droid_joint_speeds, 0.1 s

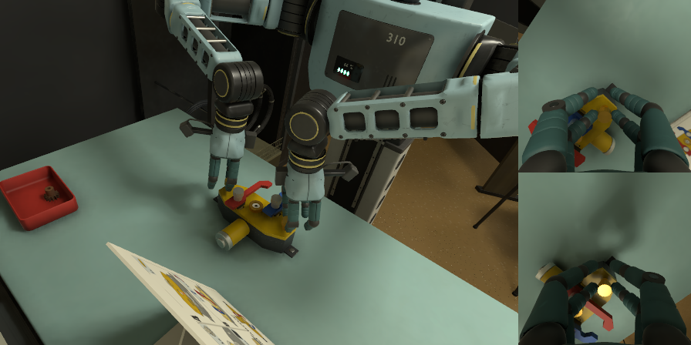R joints 97 41 -107 117 -96 79 33, 410 -132 78, 6 -7 -100, -72 -69 0, 15, tips 19 -16 131, 19 15 131, -19 17 132, -19 -18 132. L joints 108 20 -118 108 -76 69 124, 386 51 79, -6 6 -100, 72 69 0, 15, tips 19 14 131, 19 -17 131, -19 -17 131, -19 17 132. Torso joints 703. Base. Camera 796 229 524, -65 -45 -62, -64 76 12

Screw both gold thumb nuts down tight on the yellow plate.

[0.01, -0.03, 0.02, -0.03, 0.05, 0.03, -0.04, 0.90, 0.000, -0.028, 0.000, 0.000, 0.000, 0.000, 0.000, -0.048, -0.006, 0.000, -0.024, -0.008, 0.01, -0.01, 0.00, -0.01, 0.01, 0.01, 0.05, 0.93, 0.000, 0.000, 0.000, 0.000, 0.012, 0.000, 0.000, -0.039, -0.003, 0.000, 0.000, 0.000, 0.000, 0.000, 0.000, 0.00]
